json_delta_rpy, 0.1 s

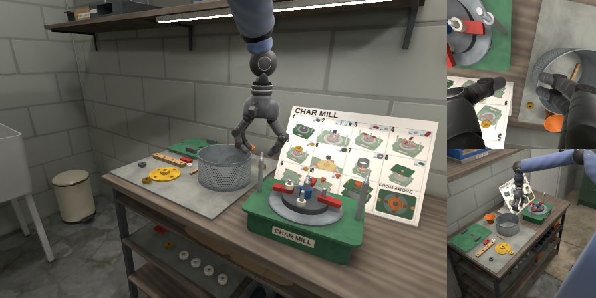R 914 -275 154, 1 0 -100, -34 94 -1, 58, tips 0 -41 166, 15 40 168, -15 39 168. Base. Camera 351 -758 433, 61 71 -35, 76 -65 1

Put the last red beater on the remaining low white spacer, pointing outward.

{"arm": {"position": {"x": -3.6, "y": 24.4, "z": -0.2}, "rotation": {"roll": 0.2, "pitch": -0.1, "yaw": 0.5}}}
